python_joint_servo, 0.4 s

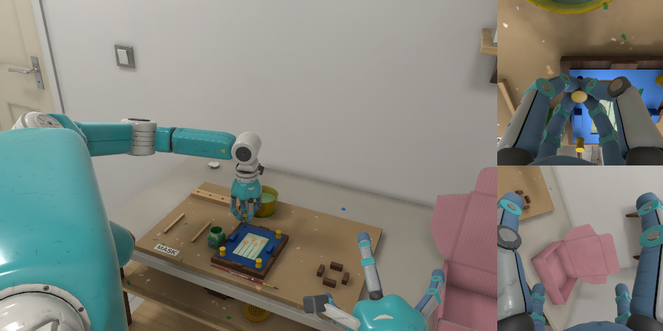R joints 14 47 19 125 94 -65 46, 438 -284 361, 59 78 -22, 78 -48 40, 126, tips 0 -73 123, 72 0 123, 0 72 123, -72 0 123. L joints 52 49 -50 83 -111 90 33, 512 311 71, 0 0 -100, 100 -9 0, 7, tips 0 9 122, 10 0 123, 0 -12 122, -11 0 123. Torso joints 477. Base. Camera 104 -590 771, 37 80 -48, 91 -41 1
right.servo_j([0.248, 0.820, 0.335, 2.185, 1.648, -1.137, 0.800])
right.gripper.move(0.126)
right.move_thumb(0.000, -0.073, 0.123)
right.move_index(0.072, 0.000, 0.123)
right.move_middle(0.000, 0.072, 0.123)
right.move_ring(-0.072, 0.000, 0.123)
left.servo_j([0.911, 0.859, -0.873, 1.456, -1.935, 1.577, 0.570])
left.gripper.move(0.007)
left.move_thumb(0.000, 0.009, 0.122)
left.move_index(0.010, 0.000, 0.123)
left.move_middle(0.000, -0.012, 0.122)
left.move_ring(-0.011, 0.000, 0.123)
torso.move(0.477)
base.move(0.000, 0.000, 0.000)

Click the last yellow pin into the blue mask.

right.servo_j([0.250, 0.820, 0.332, 2.183, 1.646, -1.137, 0.800])
left.servo_j([0.897, 0.845, -0.884, 1.435, -1.950, 1.552, 0.561])
left.gripper.move(0.000)
left.move_thumb(0.000, -0.001, 0.116)
left.move_index(-0.011, -0.001, 0.110)
left.move_middle(0.000, 0.007, 0.111)
left.move_ring(0.009, -0.001, 0.111)
